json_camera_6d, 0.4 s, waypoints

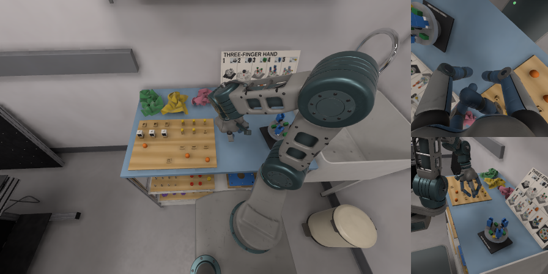R 118 -27 732, 25 35 90, -97 7 25, 0, tips 0 -33 158, 20 0 157, 0 -24 98, -20 0 157. Base. Head -2 57. Camera 731, 0 -55 -83
{"arm": {"position": [0.118, -0.027, 0.732], "rotation": [-0.027, 0.934, -0.357, -0.967, 0.066, 0.247], "gripper": 0.000, "thumb": [0.000, -0.033, 0.158], "index": [0.020, 0.000, 0.157], "middle": [0.000, -0.024, 0.098], "ring": [-0.020, 0.000, 0.157]}, "base": [0.000, 0.000, 0.000], "head": [-0.033, 0.987]}

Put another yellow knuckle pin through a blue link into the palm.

{"arm": {"position": [0.052, -0.027, 0.754], "rotation": [0.493, 0.828, -0.266, -0.758, 0.559, 0.335], "gripper": 0.000, "thumb": [0.000, -0.033, 0.157], "index": [0.020, 0.000, 0.157], "middle": [0.000, -0.023, 0.099], "ring": [-0.020, 0.000, 0.157]}, "base": [0.000, 0.000, 0.000], "head": [-0.036, 0.985]}
